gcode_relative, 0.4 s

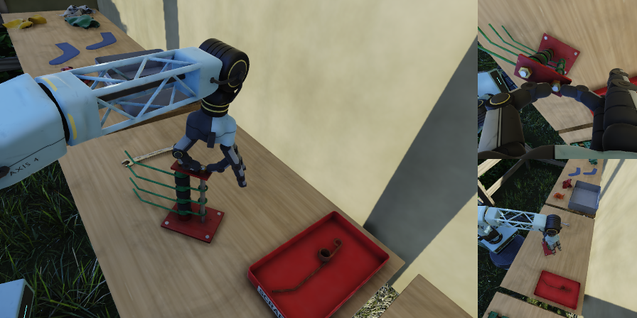R 667 231 226, -11 3 -99, 96 -26 -12, 14, tips 0 -22 158, 30 103 173, 0 15 160, -30 100 175. Base. Camera 535 -294 716, 30 71 -64, 94 -33 9

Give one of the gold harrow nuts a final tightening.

G91 G1 X-0.2 Y0.2 Z18.9 A0.3 B-0.7 C5.1 S18.8
M100 (thumb) 0.0 -4.5 1.4
M100 (index) 0.0 -0.3 -0.1
M100 (middle) 0.0 8.8 2.5
M100 (ring) 0.0 2.5 -1.5
